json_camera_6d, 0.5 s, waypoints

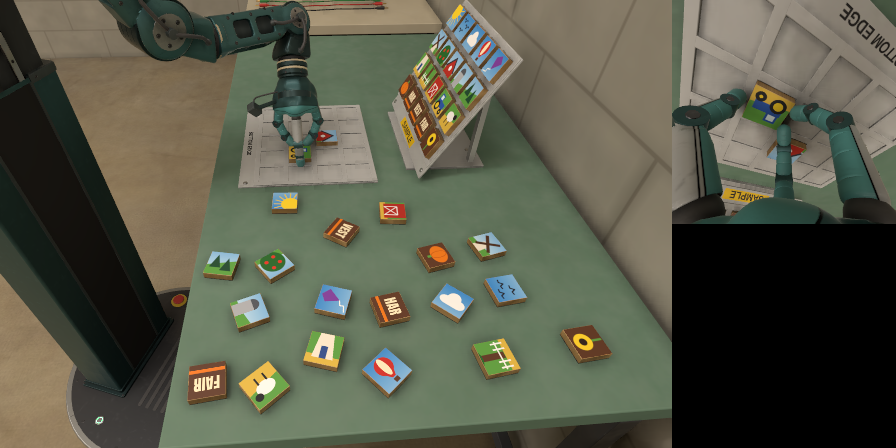R -80 -177 952, 3 68 73, -7 -73 68, 45, tips 0 -57 154, 15 9 151, -15 9 151. Base. Camera 1378, 1 -72 -69
{"arm": {"position": [-0.080, -0.177, 0.952], "rotation": [-0.997, 0.071, -0.030, -0.072, -0.726, 0.684], "gripper": 0.045, "thumb": [0.000, -0.057, 0.154], "index": [0.015, 0.009, 0.151], "middle": [-0.015, 0.009, 0.151]}, "base": [0.000, 0.000, 0.000]}

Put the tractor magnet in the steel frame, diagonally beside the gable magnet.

{"arm": {"position": [-0.079, -0.177, 0.952], "rotation": [-0.997, 0.070, -0.029, -0.071, -0.727, 0.683], "gripper": 0.050, "thumb": [0.000, -0.067, 0.153], "index": [0.014, 0.008, 0.151], "middle": [-0.014, 0.008, 0.151]}, "base": [0.000, 0.000, 0.000]}
